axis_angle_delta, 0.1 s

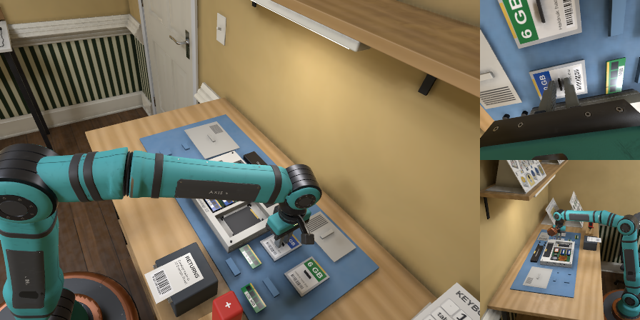R 600 -452 29, 0 0 -100, -96 28 0, 17. Base. Camera 134 -617 743, 60 44 -67, 65 -75 8

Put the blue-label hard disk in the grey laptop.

position: 0.0 0.0 0.0; gripper: 0.0
